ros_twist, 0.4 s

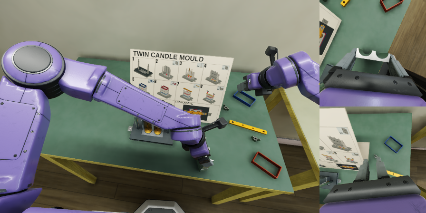R 560 -299 1054, 52 7 -85, 14 -99 0, 24. L 338 -142 959, 8 -44 -89, -98 -18 0, 88. Base. Camera 125 3 1494, 59 4 -80, 6 -100 0

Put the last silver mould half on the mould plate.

right_twist: {linear: {x: 0.000, y: 0.000, z: 0.000}, angular: {x: 0.00, y: 0.00, z: 0.00}}
right_gripper: {position: 0.024}
left_twist: {linear: {x: -0.013, y: 0.093, z: 0.075}, angular: {x: 0.01, y: -0.01, z: 0.60}}
left_gripper: {position: 0.078}
cmd_vel: {linear: {x: 0.000, y: 0.000}, angular: {z: 0.000}}
